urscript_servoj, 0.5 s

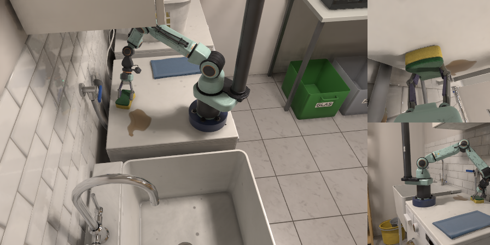R joints 73 64 -25 89 -65 27 -81, 151 -358 331, 52 25 -82, -44 90 0, 44. Camera 700 427 1215, -51 -41 -76, -62 78 0
servoj([1.2824, 1.1153, -0.4447, 1.5585, -1.1383, 0.4666, -1.4144])
rq_move(132)

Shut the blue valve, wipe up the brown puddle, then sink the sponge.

servoj([1.1345, 0.9911, -0.4485, 1.9826, -0.9974, 0.1408, -1.4123])
rq_move(137)
